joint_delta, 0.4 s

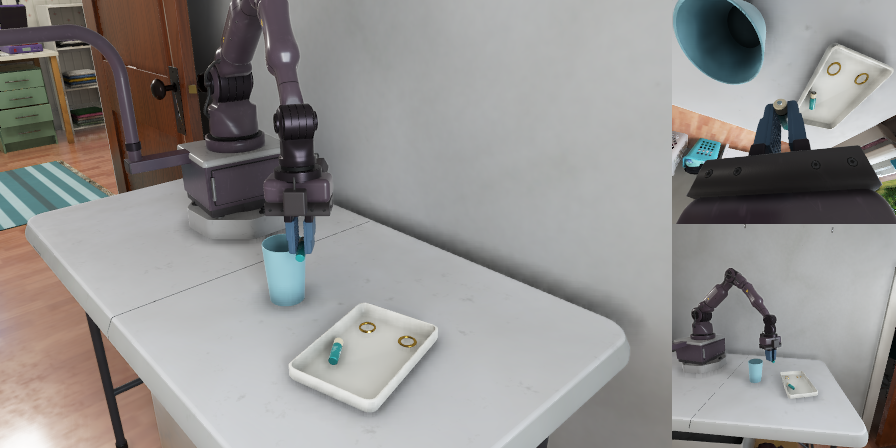R joints 4 42 -10 94 8 39 21, 453 -94 880, 7 -4 -100, 61 79 1, 12. Camera 1134 -461 1246, -77 49 -40, 54 84 -2

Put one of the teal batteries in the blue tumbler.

R512420508655511468483488
